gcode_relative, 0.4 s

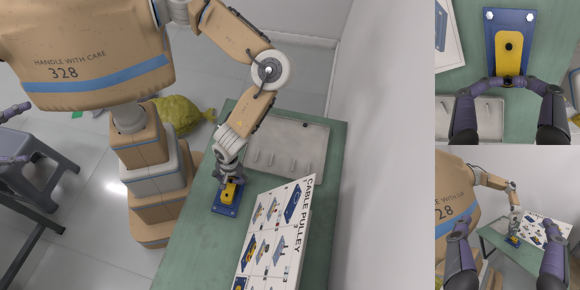R 301 -116 522, -13 99 -7, 99 13 0, 126, tips 0 -74 146, 0 74 147. L 301 315 54, 0 1 -100, -42 -91 -1, 11, tips 0 15 130, 0 -13 130. Base. Camera 735 254 993, -54 4 -84, 20 98 -8

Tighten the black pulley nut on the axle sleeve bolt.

T2 G91 G1 X0.2 Y0.3 Z0.1 A0.0 B0.1 C24.8 S21.3
T2 M100 (thumb) 0.0 6.5 1.2
T2 M100 (index) 0.0 -8.2 2.2
